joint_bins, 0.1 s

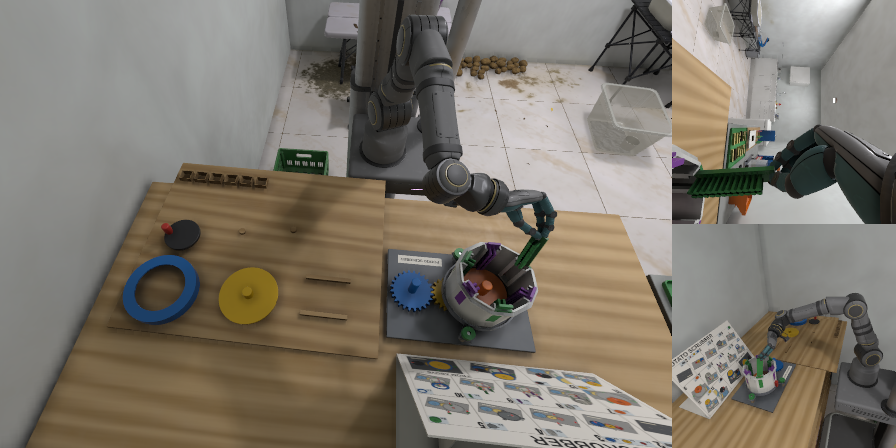R joints -23 15 -15 95 82 73 -153, 486 267 1089, 50 61 -61, -52 78 36, 0, tips 13 31 104, 20 43 105, 5 40 103. Torso joints 479. Base. Camera 830 -87 1621, -53 -4 -85, -8 100 0

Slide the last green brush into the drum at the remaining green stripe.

127 128 128 126 123 126 127 0 128 128 128 128 128 128 128 128 128 128 128 128 128
